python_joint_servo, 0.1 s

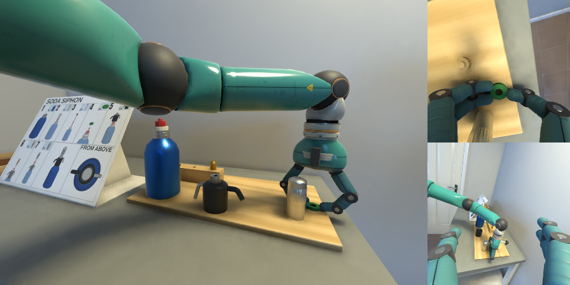R joints 40 58 29 111 125 -72 39, 450 -249 359, 32 95 -7, 90 -28 33, 126, tips 0 -75 146, 12 74 147, -12 74 147. L joints 99 21 -65 59 -105 91 -48, 573 -21 11, 0 1 -100, -26 -97 -1, 19, tips 0 20 128, 12 -17 130, -12 -16 130. Torso joints 425. Base. Head 23 8. Camera 187 36 197, 91 39 -15, 39 -92 0
right.servo_j([0.691, 1.012, 0.502, 1.939, 2.178, -1.260, 0.678])
right.gripper.move(0.126)
right.move_thumb(0.000, -0.075, 0.146)
right.move_index(0.012, 0.074, 0.147)
right.move_middle(-0.012, 0.074, 0.147)
left.servo_j([1.721, 0.365, -1.131, 1.036, -1.825, 1.592, -0.829])
left.gripper.move(0.019)
left.move_thumb(0.000, 0.020, 0.128)
left.move_index(0.012, -0.017, 0.130)
left.move_middle(-0.012, -0.016, 0.130)
torso.move(0.425)
base.move(0.000, 0.000, 0.000)
head.move(0.403, 0.146)

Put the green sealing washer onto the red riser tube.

left.servo_j([1.732, 0.371, -1.126, 1.045, -1.817, 1.604, -0.824])
left.gripper.move(0.004)
left.move_thumb(0.000, 0.016, 0.127)
left.move_index(0.012, -0.014, 0.129)
left.move_middle(-0.012, -0.013, 0.129)
head.move(0.401, 0.146)
